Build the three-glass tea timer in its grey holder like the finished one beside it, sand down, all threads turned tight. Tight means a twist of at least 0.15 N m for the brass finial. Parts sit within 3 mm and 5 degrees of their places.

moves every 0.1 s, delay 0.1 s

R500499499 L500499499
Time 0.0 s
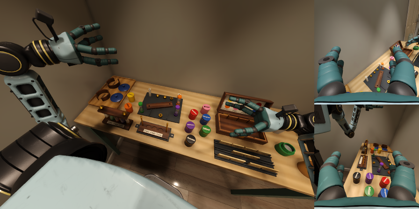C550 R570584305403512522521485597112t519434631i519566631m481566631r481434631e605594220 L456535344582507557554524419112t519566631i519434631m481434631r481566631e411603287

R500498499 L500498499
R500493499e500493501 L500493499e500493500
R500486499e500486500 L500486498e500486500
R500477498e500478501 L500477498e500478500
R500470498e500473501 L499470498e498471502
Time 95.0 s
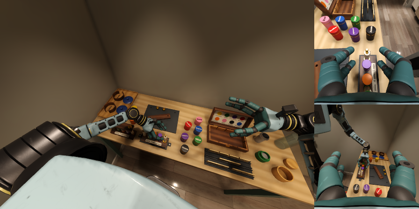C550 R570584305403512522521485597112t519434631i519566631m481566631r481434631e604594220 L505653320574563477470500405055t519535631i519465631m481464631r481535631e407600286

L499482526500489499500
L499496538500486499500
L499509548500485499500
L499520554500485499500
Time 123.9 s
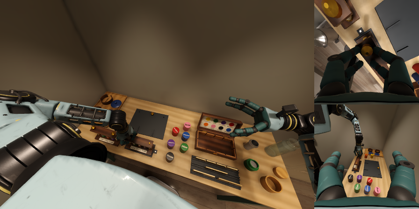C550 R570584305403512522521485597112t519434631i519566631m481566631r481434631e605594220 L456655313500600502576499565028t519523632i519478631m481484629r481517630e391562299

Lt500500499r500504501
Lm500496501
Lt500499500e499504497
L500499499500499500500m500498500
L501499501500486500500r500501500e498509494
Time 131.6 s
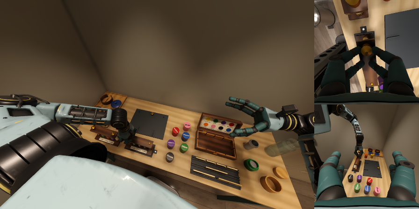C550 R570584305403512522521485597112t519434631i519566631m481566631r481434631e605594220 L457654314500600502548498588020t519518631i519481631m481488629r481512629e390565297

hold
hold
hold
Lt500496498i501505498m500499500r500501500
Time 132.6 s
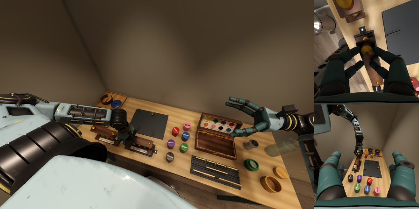C550 R570584305403512522521485597112t519434631i519566631m481566631r481434631e605594220 L457654314500600502555498583028t518522631i519478631m481485629r481515629e390564298

Lt500501500m500495502r500505502
L500500499500499500500t500499500m500495502r500505502
L501500501500487500500
L502499503500471500500m500497501r500503501
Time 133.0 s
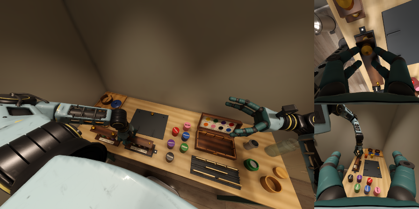C550 R570584305403512522521485597112t519434631i519566631m481566631r481434631e605594220 L457654314500600502555498584030t518523631i519477631m481480631r481520630e390564297

L502499507500451500500e501517493
L502499509500437500500
L500499511500428500500m500499500r500501500
L498499511500423500500
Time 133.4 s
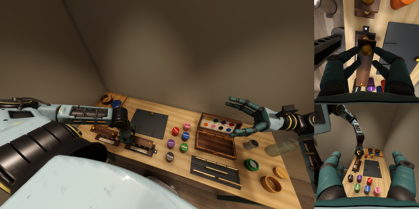C550 R570584305403512522521485597112t519434631i519566631m481566631r481434631e605594220 L458654316499600501509499600030t518523631i519477631m481478631r481522631e391568296

L495499510500421500500e500516489
L493499509500421500500
L491500508500421500500
L489500506500421500500
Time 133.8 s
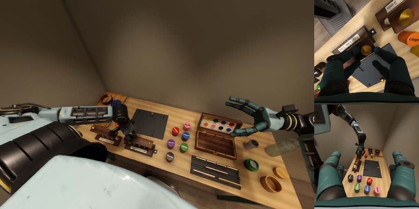C550 R570584305403512522521485597112t519434631i519566631m481566631r481434631e605594220 L456654319498600500432499574030t518523631i519477631m481478631r481522631e390572293

L488500504500421501500e497516479
L487500501500421501500e497519473
L487499499500421501500e498523467
L487499496500421500500e500525463
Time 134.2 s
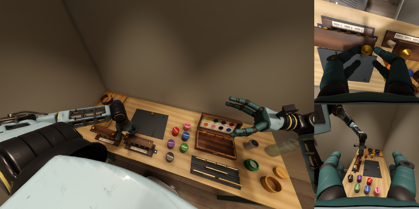C550 R570584305403512522521485597112t519434631i519566631m481566631r481434631e605594220 L453654321499600498400499499030t518523631i519477631m481478631r481522631e390576287

L487500493500421500500e503528459
L489500491500421501500e506530456
L491500489500421501500
L493500487500421501500
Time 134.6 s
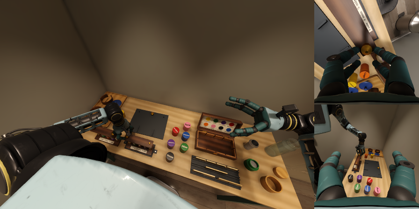C550 R570583305403512522521485597112t519434631i519566631m481566631r481434631e605594220 L449654319501600498434499425030t518523631i519477631m481478631r481522631e390584275

L496500486500421501500
L498500486500421501500
L501499486500421501500
L504499487500421500500
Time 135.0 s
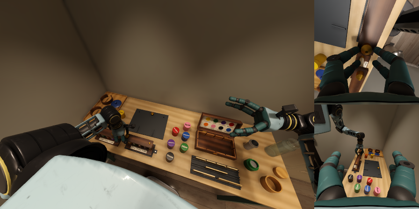C550 R570584305403512522521485597112t519434631i519566631m481566631r481434631e605594220 L448654316502600498512498401030t518522631i519477631m481478631r481522631e395594261

L507500488500420500500
L509500490500421500500
L511500492500421501500
L512499494500421501500e557525474
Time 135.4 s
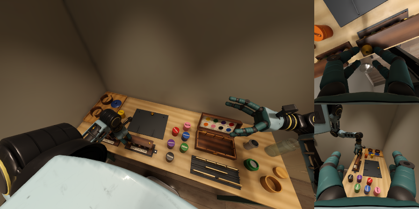C550 R570584305403512522521485597112t519434631i519566631m481566631r481434631e605594221 L450654313503600500582498443030t518522631i519477631m481478631r481522631e408604248

L513499496500421501500e561522478
L512500499500422501500e563519483
L511500501500428500500e561515488
L509500502500438500500e554511493
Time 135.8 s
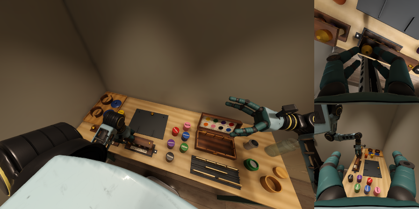C550 R570584305403512522521485597112t519434631i519566631m481566631r481434631e605594221 L454654312501600502597498522030t518522631i519477631m481478631r481522631e426611240

L506500502500457500500e537506497
hold
hold
L500500500500496500500
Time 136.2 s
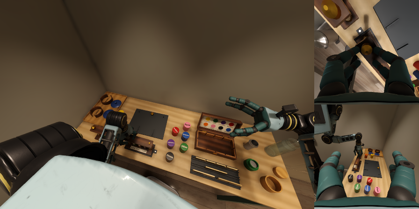C550 R570584305403512522521485597112t519434631i519566631m481566631r481434631e604594220 L456654313501600502577498563030t518522631i519477631m481478631r481522631e439614238

hold
hold
L499499499
Lt500495500i500505500m500505500r500496500
Lr500495500
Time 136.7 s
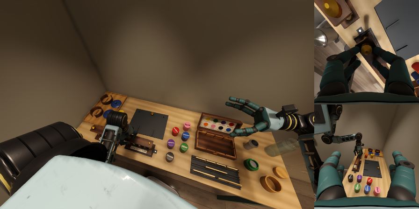C550 R570584305403512522521485597112t519434631i519566631m481566631r481434631e604594220 L456654313500600502576498565030t518522631i519477631m481478631r481522631e440614238

L499500499t500495500i500506500m500505500
Lt500497499i500504499m500503499r500497499
Lt500492497i500512496m500511496r500489496
Lt500487494i500520491m500518492r500482492
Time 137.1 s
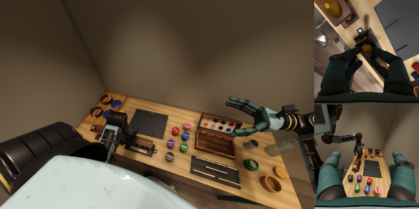C550 R570584305403512522521485597112t519434631i519566631m481566631r481434631e604594220 L456654313500600502576498565022t518519631i519481631m481483631r481517631e440614238

L499500499500502500500t500488495i500518492m500516493r500485493
L497500498500515500500t500487496i500519493m500511496r500490496
L494500497500531500500t500488497i500517494m500505499r500496499
L491500496500550500500m500504499e455492506
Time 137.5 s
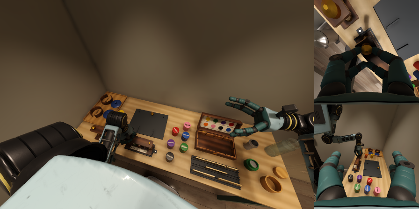C550 R570584305403512522521485597112t519434631i519566631m481566631r481434631e604594220 L456654313500600502580499560019t518517631i519482631m481494627r481506626e439614238

L488500496500565500500t500490497i500515495m500502500r500498500e442487511
L486501498500575500500t500493497i500512496m500499500r500501500e434482516
L485501500500580500500t500495498i500509497m500496501r500503501e434478522
L486501503500582499500t500496499i500507498m500495502r500505502e436475528
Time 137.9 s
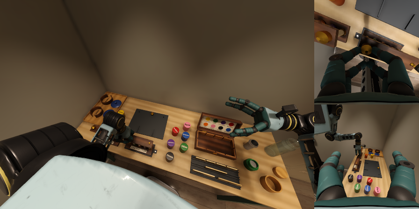C550 R570584305403512522521485597112t519434631i519566631m481566631r481434631e604594221 L453654312501600502600499498020t518518631i519482631m481493628r481508627e424611241

L487501506499582499500t500496499i500506498m500494502r500505502e441472533
L489501508499583499500t500494499i500508498m500498501r500502501
L491500510500583500500
L494500511500582500500t500493498i500510497m500502499r500498499
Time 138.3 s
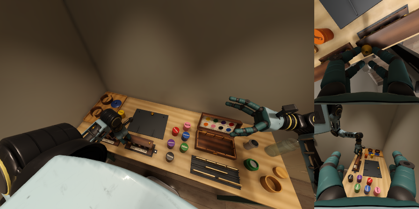C550 R570584305403512522521485597112t519434631i519566631m481566631r481434631e605594221 L449654314502600500562499422021t518518631i519481631m481489629r481512629e406603250

L497500512500582500500t500494498i500509497
L500500512500582500500t500495498i500508497m500499500r500501500
L503501512499582500500t500496499i500507498r500502501
L505500511500582500500
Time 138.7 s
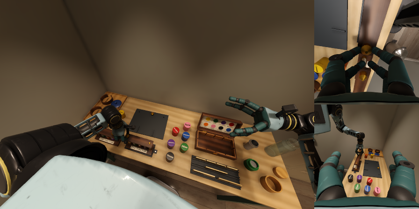C550 R570584305403512522521485597112t519434631i519566631m481566631r481434631e605594221 L449654317501600499480499402020t518518631i519481631m481490629r481511628e394593263

L507500510500582500500t500494499i500510497m500502500r500499500
L509500508500582499500t500493498i500511497m500503499r500497499
L511499505500582500500t500494498i500510497m500502499r500498499
L512499502500582500500t500495498i500508498m500499500r500501500
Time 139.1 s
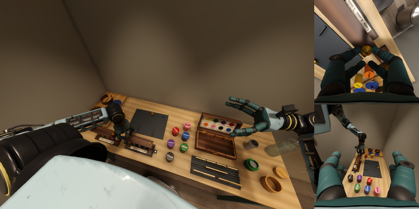C550 R570584305403512522521485597112t519434631i519566631m481566631r481434631e605594220 L451655321499600498412499452020t519518631i519482631m481490629r481511629e390583278

L512499499500582500500t500496499i500506498m500497501r500503501
L512499497499582500500i500505498m500496501
L512499494499582500500t500495499i500507498m500499501r500501501
L510499491500582500500t500495498r500499500
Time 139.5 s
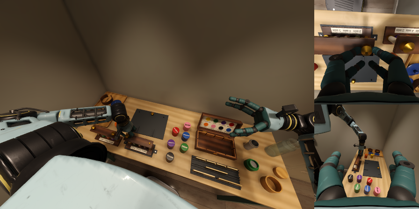C550 R570584305403512522521485597112t519434631i519566631m481566631r481434631e605594220 L455655321498600499407498537021t519518631i519481631m481488629r481512629e390575290

L508499489500582500500i500508498m500501500
L506499487500582500500i500507498
L504499486500582500500r500501500
L501499485500582500500i500508498r500499500
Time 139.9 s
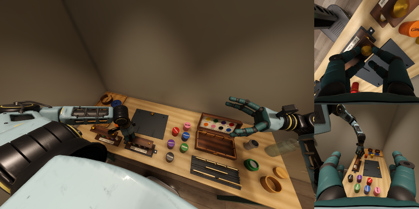C550 R570584305403512522521485597112t519434631i519566631m481566631r481434631e605594220 L457655318498600501468498595020t519518631i519482631m481489629r481512629e391571294

L498499486500581500500t500494498i500509497m500502499r500499499
L496499487500574500500r500498499
L495499489499564500500t500493498i500509497
L496499492499545500500
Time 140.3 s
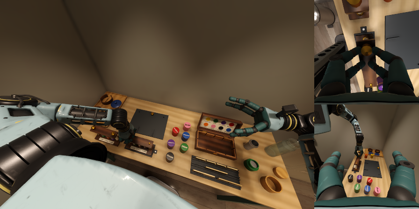C550 R570584305403512522521485597112t519434631i519566631m481566631r481434631e605594220 L457655314499600502549498587020t519518631i519482631m481490629r481511629e391566297

Li500510496
L499499497500511500500m500501500r500499500
Lt500496499i500507498m500498501r500502501
Li501505498m500496501r500503501
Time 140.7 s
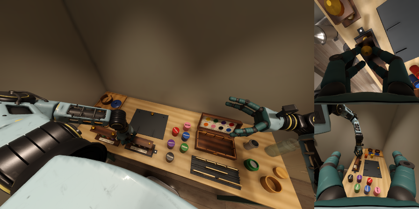C550 R570584305403512522521485597112t519434631i519566631m481566631r481434631e605594220 L456655313500600502572499569020t519518631i519482631m481491628r481510628e391563298

hold
Li501505498
Li501506498
Li501506498m500501500
L500499498i501507498
Li501507498m500502500r500499500
Li501507498
Li501507498
hold
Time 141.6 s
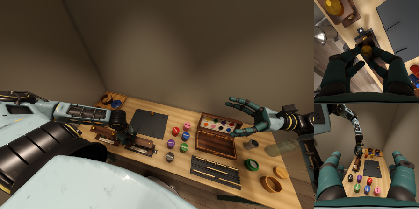C550 R570584305403512522521485597112t519434631i519566631m481566631r481434631e605594220 L456655313500600502573499569021t519518631i519482631m481489629r481512629e391563298

Li501506498m500499500r500501500
Li501506498
Lt500498499i501503499
Lt500499500i500501500m500501500r500499500
Lt500502500i500498500m500499500r500501500
Lt500504500i500496500m500496500r500504500
Lt500504500i500496500
Li500498500
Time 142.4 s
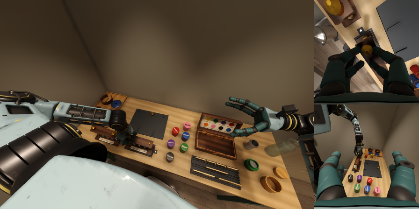C550 R570584305403512522521485597112t519434631i519566631m481566631r481434631e605594220 L456655313500600502573499569026t519521631i519479631m481486629r481514629e390563298

Lt500501500m500495501r500505501
Lm500494501r500505501
L501499500500493500500r500505501
L502499502500479500500m500496501r500504501
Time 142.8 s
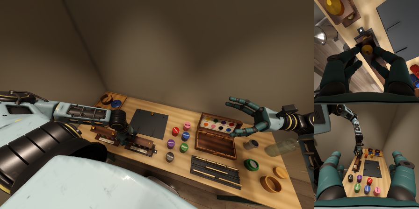C550 R570584305403512522521485597112t519434631i519566631m481566631r481434631e605594220 L456655313500600502572499569029t519523631i519478631m481481630r481519630e390563298

L504499504500461500500
L504499507500444500500e501519493
L504499509500432500500
L502499511500425500500m500499500
